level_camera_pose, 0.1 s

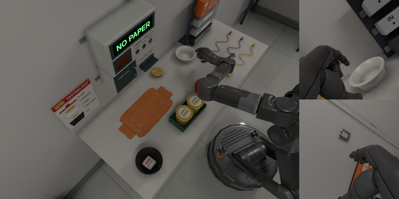R 636 501 942, -95 -2 32, 31 18 93, 96, tips 15 -12 123, 21 106 124, 4 106 125, -13 107 122, -28 104 102. L 329 1024 928, -45 78 44, 55 63 -55, 44, tips 15 -6 125, 15 -87 126, 6 -43 74, -10 -40 66, -21 -39 59. Base. Camera 1124, 0 87 50, 100 0 0
R659625485405498532531518593096t500500500i500500500m500500500r500500500l500500500 L582756482455578544555563445044t500500500i500500500m500500500r500500500l500500500 B500500500

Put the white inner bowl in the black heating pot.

L581757483455578544555563445040t500496500i500505500m500500499
